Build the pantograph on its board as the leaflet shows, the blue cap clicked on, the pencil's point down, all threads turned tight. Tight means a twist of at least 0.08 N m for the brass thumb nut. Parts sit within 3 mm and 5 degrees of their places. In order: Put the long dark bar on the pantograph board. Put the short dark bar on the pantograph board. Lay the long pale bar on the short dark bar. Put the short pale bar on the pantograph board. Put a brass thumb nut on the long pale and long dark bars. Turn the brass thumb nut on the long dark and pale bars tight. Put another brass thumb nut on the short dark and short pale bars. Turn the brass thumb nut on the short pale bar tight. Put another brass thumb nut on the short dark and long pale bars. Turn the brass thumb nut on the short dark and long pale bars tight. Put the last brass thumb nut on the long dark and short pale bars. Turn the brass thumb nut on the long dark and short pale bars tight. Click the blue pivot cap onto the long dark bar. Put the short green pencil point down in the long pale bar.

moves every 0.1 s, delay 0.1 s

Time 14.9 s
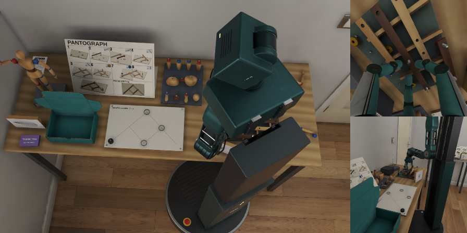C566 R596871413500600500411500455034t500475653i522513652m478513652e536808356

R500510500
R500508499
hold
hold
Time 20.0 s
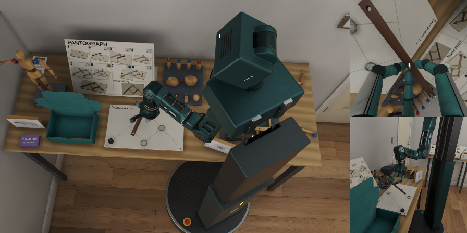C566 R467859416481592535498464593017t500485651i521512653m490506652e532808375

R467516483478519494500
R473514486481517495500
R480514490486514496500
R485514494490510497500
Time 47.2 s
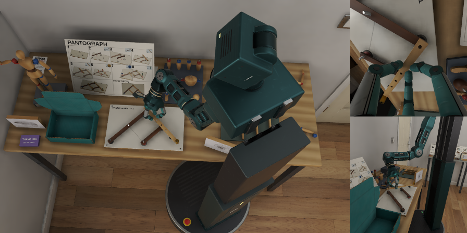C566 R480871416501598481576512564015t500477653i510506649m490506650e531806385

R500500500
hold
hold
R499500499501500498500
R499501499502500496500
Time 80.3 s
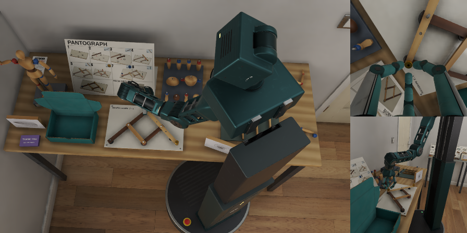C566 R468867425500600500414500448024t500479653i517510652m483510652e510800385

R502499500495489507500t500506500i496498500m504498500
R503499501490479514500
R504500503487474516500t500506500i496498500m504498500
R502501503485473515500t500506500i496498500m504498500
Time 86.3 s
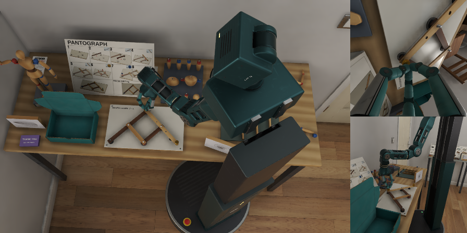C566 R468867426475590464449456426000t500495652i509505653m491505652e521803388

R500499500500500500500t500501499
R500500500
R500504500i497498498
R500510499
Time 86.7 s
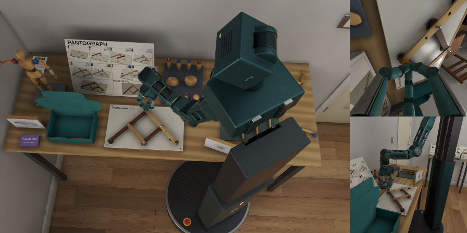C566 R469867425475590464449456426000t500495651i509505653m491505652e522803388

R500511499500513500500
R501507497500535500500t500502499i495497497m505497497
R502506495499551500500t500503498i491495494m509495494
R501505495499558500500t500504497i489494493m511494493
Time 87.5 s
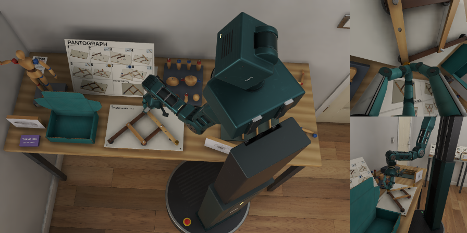C566 R469870425456590503410456505000t500498649i509505652m491505652e528806381

R497505496498559500500t500501499i490494494m510494494
R497504497498559500500t500501500m509495495
R497504497498558500500t500499501i493496496m506496497
R497504498498558500500t500500501i492495496m508496496
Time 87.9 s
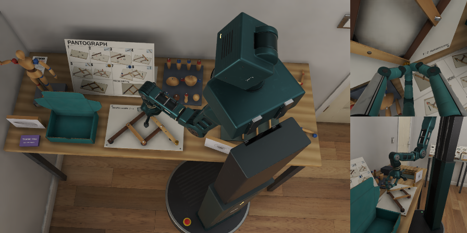C566 R468870425472589535443455569000t500497648i509505652m491505651e528806378

R496504499498559501500t500502500i490494495m509495495
R496504500499559501500i489494494m510494494
R497504501499559500500m511494494
R497504501499559500500
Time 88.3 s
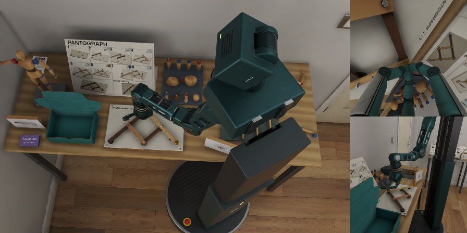C566 R468870424506589544512455589000t500497649i509505652m491505652e522805380

R498504502499558501500t500502499
R499504503499559501500
R499504503499559501500i488493494
R500504503499558501500
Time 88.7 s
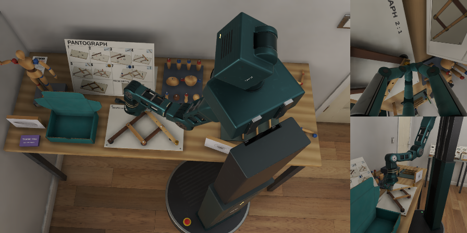C566 R468870425536590525574456551000t500497649i509505652m491505652e515801384

R501504503500558501500
R501504503500559500500
R501501502500547500500
R501494501500525500500
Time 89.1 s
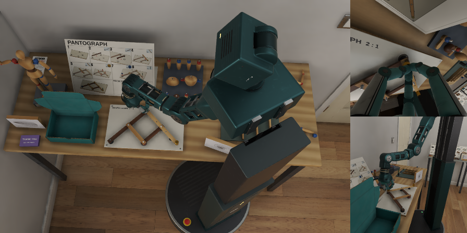C566 R468870425543590491588456481000t500497648i509505653m491505652e511798390

R501491499500495500500
R499493497500467500500t500502500i492495495m508495496
R500498495500449500500t500503499i491495494m509495495
R500500496500443500500t500504498i490494493m510494494
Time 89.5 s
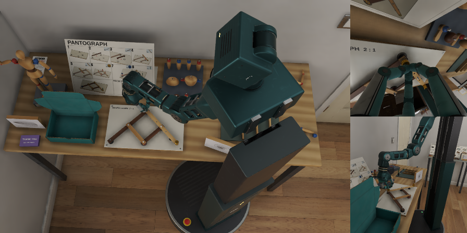C566 R468867425543590490588456480000t500495650i508504652m492505652e512799389

R501501497500441500500t500500502i496498500m503498500
R501500498500441500500
R502500497500442500500m504498500
R503500498500442500500t500501500i494497497m505497498
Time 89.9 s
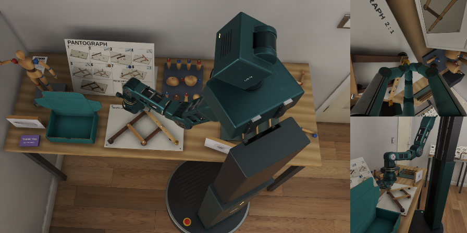C566 R468867424536590525574456551000t500495652i508505654m491505653e516802384

R504500499500442500500t500503498i492495495m507496496
R503500500500442500500m507496496
R503500500500442500500t500503499
R503501501500442499500
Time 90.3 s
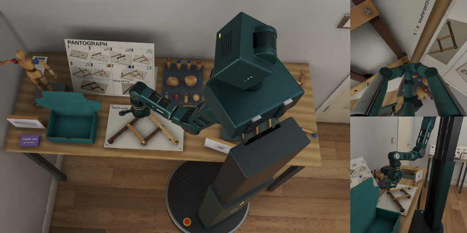C566 R468867424506590543514456589000t500495652i508504654m492505654e523805380

R503501501500442499500i493496496
R502500502501442500500t500502498
R502500502501442500500
R502500503501441500500i494496496
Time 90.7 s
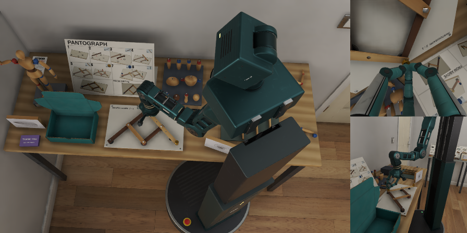C566 R469867425472590534444456571000t500495652i508504654m492505654e528806378

R501500503500441499500t500502499
R500500503500441499500
R499500503501442500500m506497497
R499501503501442500500
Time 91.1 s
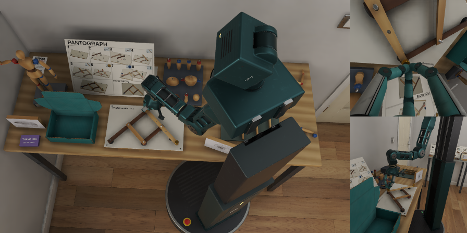C566 R469867425456590503411456507000t500494652i508504653m492504653e528806381

R498500503501442499500
R498500502501442499500t500502499
R499500501501454500500m505497497
R500500501500476500500i495497497
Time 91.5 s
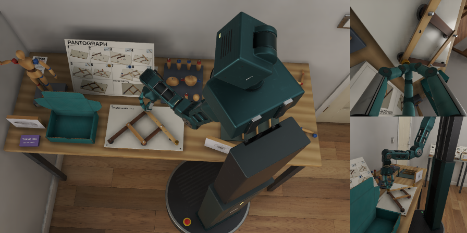C566 R468867425468590470434456439000t500494652i508504653m492505653e523804386

hold
Rt500501499
hold
hold
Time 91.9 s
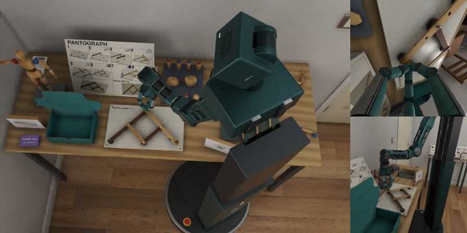C566 R469867426475590463449456426000t500494651i508504653m492505653e521803388

R500507499
R500512499500504500500
R501510499500523500500
R502507497500544500500t500502500i493496496m507496496
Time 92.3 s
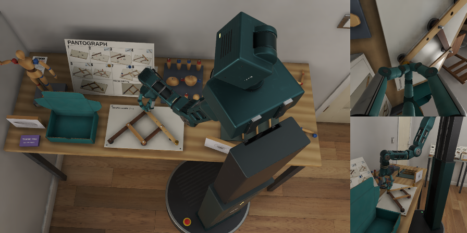C566 R469869425474590464448456427000t500495650i508505653m492504653e522803388

R502506496500556500500t500504499i490494494m510494495
R501506496499558499500t500505498i488493493m511494494
R500506496498559499500t500506498i487493493m512493493
R499506496498559499500i486492492m513492492
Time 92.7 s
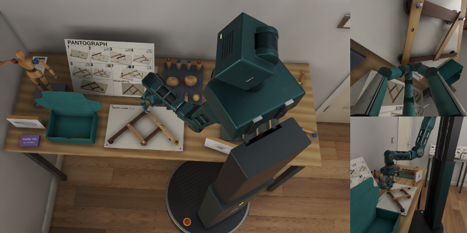C566 R469869425457589490413455477000t500496650i508504653m492505653e527805382

R499506496499559499500t500507497
R498506496499559500500
R498506497498559500500t500507497
R498506498498559500500
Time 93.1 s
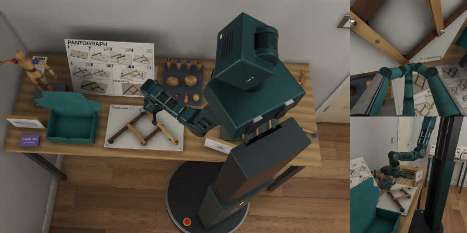C566 R468869425463589525425455548000t500496650i508504654m492505653e528806378

R497506498498559500500
R497506499498558500500
R497506500498558500500t500505498i488493493m511493494
R497506500498559500500t500504499i490494494m509495495
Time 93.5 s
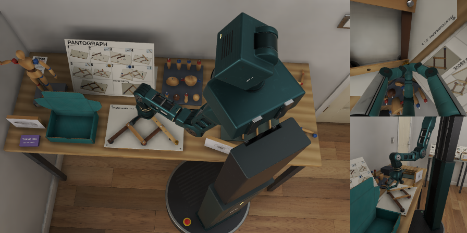C566 R468869424492589545484455588000t500496651i508504654m492505653e525806379

R498506501498559501500
R498506502498559501500i489494494m510494495
R499506502499559501500t500505498i488493493m511494494
R500506503499559500500i487492492m512493493
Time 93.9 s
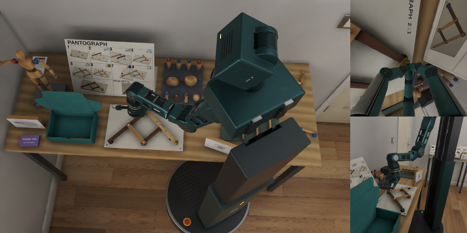C566 R467869425527590535554456571000t500496651i508505654m492505653e517803383

R500506503499559501500t500506497i486492491m513492492
R501506503499559501500i485492491
R502506503499559500500
R502505502500555500500t500503499i490494495m509495495
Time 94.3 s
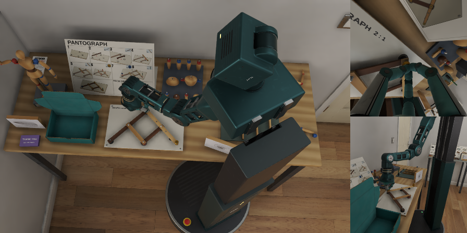C566 R467869425544590504590456509000t500496651i508504654m492505653e512799388

R502500501500535500500
R501494499500511500500i489494494m510494495
R500494497500480500500t500505498i488493493m511494494
R499496496501457500500t500507496i487493492m512493493
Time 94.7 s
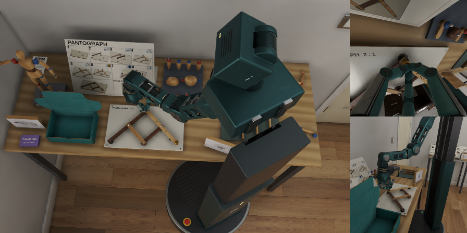C566 R468868425540590482582456464000t500495652i508504654m492505653e511798390

R500499496501444500500t500508496i486492491m513493492
R501500496500442500500m513492492
R502500497500442500500t500508496i486492491
R502500498500442500500
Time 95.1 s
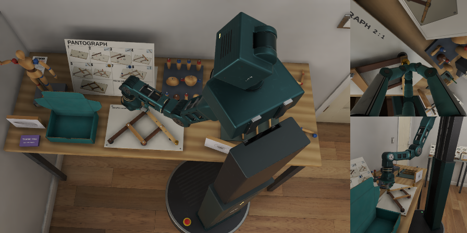C566 R468867424542590513586456525000t500495652i507504654m493504653e514801386

R502500498500442500500t500502499i493496496m506497497
R503500498500442500500i494496496
R503500499500442499500t500502499m505497497
R503500500500442499500
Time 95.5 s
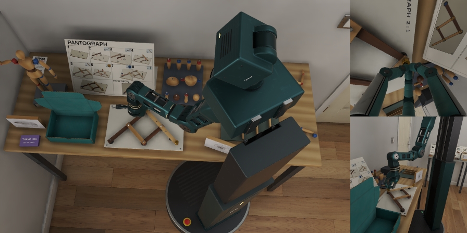C566 R468867424519590540540456581000t500495652i508504654m492504654e520804381

R503501501500442500500t500502498
R503501501500442500500
R503500502500442499500i494497497
R502500502501442499500t500502499
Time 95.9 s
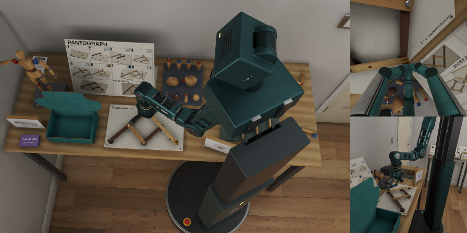C566 R469867424484590541468456584000t500494651i508504654m492505653e527806378

R502500503501442500500
R501500503500442500500m505497497
R500500503500442499500t500502499
R499500503501442499500
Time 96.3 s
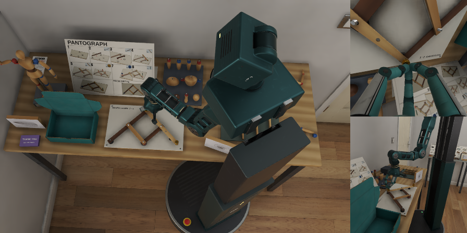C566 R469867425459590516417456534000t500494651i508504654m492504653e529806379

R500501503501442500500
R499500503500441500500
R499500502500441500500
R498500502501446500500t500501499i495497497
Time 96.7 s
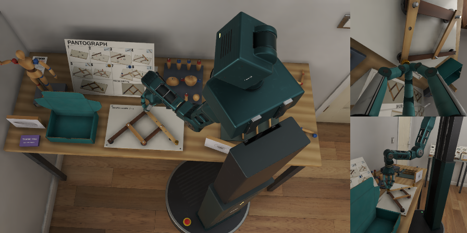C566 R469868425460590480419455462000t500494651i508504654m492504653e525805384

R499500501501465500500m504497497
hold
R500500499501498500500
hold
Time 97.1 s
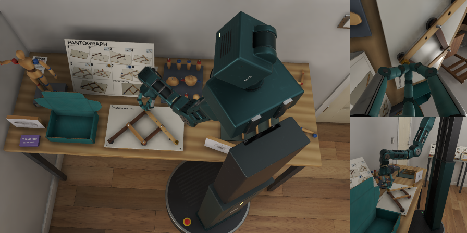C566 R468867426475590463449456426000t500494651i507504653m492504653e522803388

R500501500
R500506500
R500512500500504500500
R501510498499523500500
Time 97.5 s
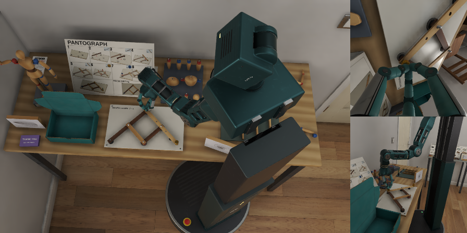C566 R469868425475590464449456426000t500494651i507504653m492505653e522803388

R502506496499544500500
R502505495499556500500t500503499i491495494m509495495
R501505495499559499500t500506498i487493492m512493493
R500505495499559499500
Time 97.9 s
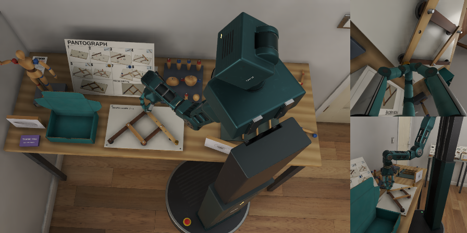C566 R469869425460589481420455460000t500495650i508504653m492505653e525805384

R499505495499559499500t500506498i487492492m513493493
R499505496499559500500
R498505496498558500500t500506498
R498505497498558500500i486492492
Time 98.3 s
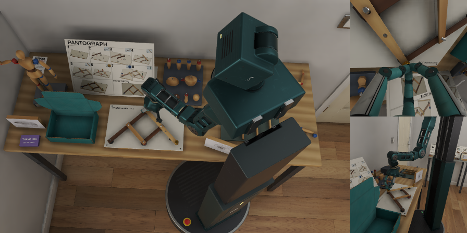C566 R469870425459589517417455532000t500496650i508504653m492504653e528806379

R497505497498559500500t500507498m513492493
R497505498498559500500
R497505499498559500500t500507497
R497506500498558500500
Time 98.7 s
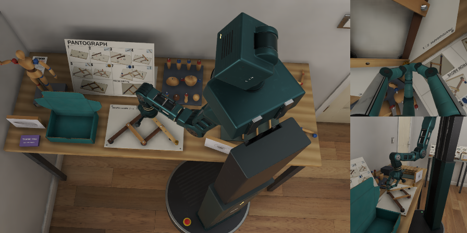C566 R468869424484589542467455583000t500496651i508504654m492504653e526806378

R497506501498559501500
R497506501499559501500
R498506502499559501500
R498506502499558501500
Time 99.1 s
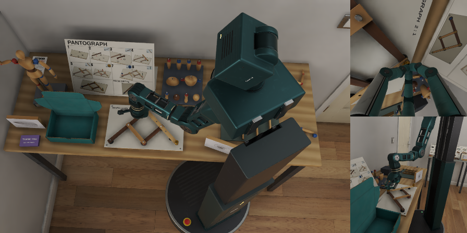C566 R468869424519589540539455581000t500496651i508504654m492504653e519804381

R499506503499559501500
R500506503499559501500
R501506503499559501500
R501506503499559500500
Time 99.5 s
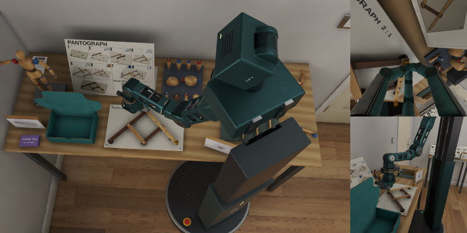C566 R467869425542590513586456526000t500496651i508504654m492504653e513800386

R502505503499555500500
R502499501500536500500
R501494500m513492492
R501494499
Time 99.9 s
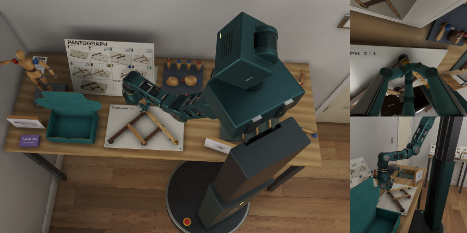C566 R468869425540590482583456465000t500496651i507504654m492504653e511798391

hold
R501499499500500500500
hold
R499499500500497502500
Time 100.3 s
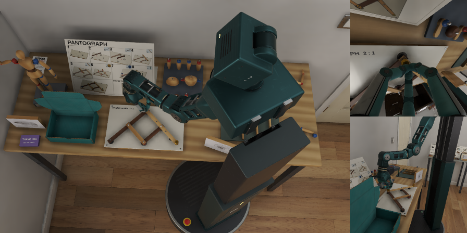C566 R468868425540590482582456463000t500495652i507504654m493504653e512799390

R500499499502482508500t500502498i492495494m507496494
R502499498504465516500t500492500i502501498m497502498
R504498497503455520500t500484501i510506499m490506499
R505498498500453521500i511506499m490506500
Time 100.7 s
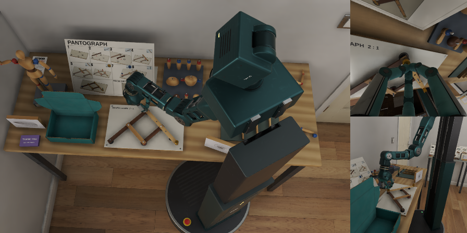C566 R467867425533594493593466483000t500494651i508504653m492505652e518802386

R504499500496453521500i509505501
R503501501494456519500
R500504502495471513500
R499509501
